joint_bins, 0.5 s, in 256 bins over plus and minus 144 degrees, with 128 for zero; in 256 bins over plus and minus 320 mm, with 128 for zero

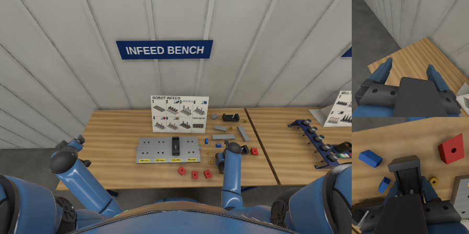R joints 19 -7 98 0 -92 159, 375 -318 37, -1 0 -100, -3 100 0, 56. L joints 43 -10 138 0 -75 4, 394 506 325, 58 55 -60, 71 -70 5, 94. Torso joints 842. Base. Camera 107 -4 910, 61 -1 -80, -3 -100 0

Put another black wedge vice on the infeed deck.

123 129 140 128 115 118 125 128 128 128 128 128 128 255 128 128 128 128
